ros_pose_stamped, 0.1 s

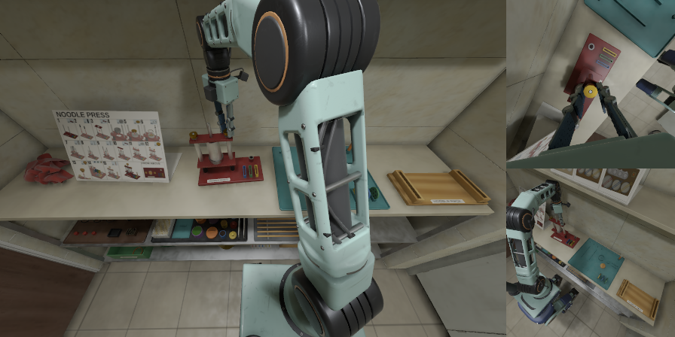R 510 243 242, 0 0 -100, -65 -76 0, 29. Base. Camera -3 137 616, 65 1 -76, 2 -100 0
pose: {position: {x: 0.5101, y: 0.2430, z: 0.2420}, orientation: {x: -0.938, y: 0.345, z: 0.000, w: 0.001}}
gripper: {position: 0.0288}
base: {forward: 0.0000, left: 0.0000, turn_left: 0.000}

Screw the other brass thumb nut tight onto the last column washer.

pose: {position: {x: 0.5111, y: 0.2418, z: 0.2422}, orientation: {x: -0.834, y: 0.551, z: 0.000, w: 0.001}}
gripper: {position: 0.0231}
base: {forward: -0.0001, left: -0.0001, turn_left: 0.000}
